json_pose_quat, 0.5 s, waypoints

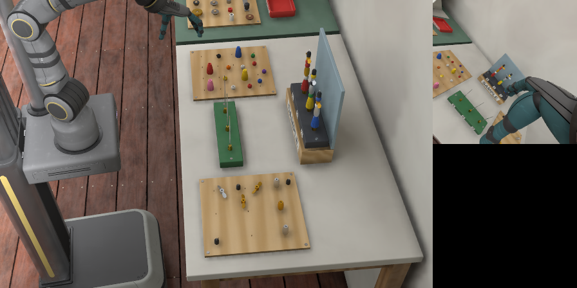R 396 -33 391, 1 0 -100, 100 0 1, 81, tips 13 -10 103, 18 89 104, 3 90 105. Base. Camera 311 -1238 1286, 9 66 -74, 99 -17 -3
{"arm": {"position": [0.396, -0.033, 0.391], "rotation": [0.003, 0.707, 0.707, 0.001], "gripper": 0.081, "thumb": [0.013, -0.010, 0.103], "index": [0.018, 0.089, 0.104], "middle": [0.003, 0.090, 0.105]}, "base": [0.000, 0.000, 0.000]}

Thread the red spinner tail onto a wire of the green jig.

{"arm": {"position": [0.404, -0.035, 0.388], "rotation": [0.000, 0.707, 0.707, -0.001]}, "base": [0.058, -0.020, -0.089]}
